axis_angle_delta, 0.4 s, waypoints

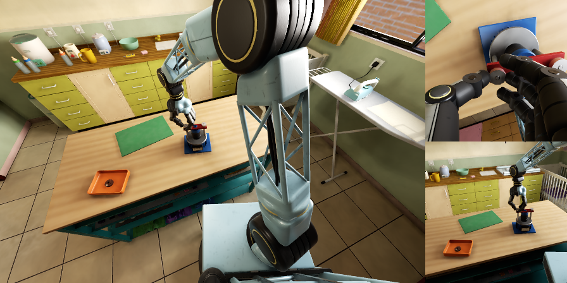R 594 329 193, 0 -6 -100, -12 -99 6, 21, tips 0 -21 175, 30 13 177, 0 24 179, -30 13 176. Camera 14 201 784, 61 -2 -79, -4 -100 0

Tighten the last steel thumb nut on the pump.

position: 0.0 -0.1 -0.1; rotation: 0.00 0.00 -1.00 6.1; gripper: 0.7; thumb: 0.0 0.6 -0.2; index: 0.0 0.1 0.0; middle: 0.0 -1.1 -0.3; ring: 0.0 0.1 0.0
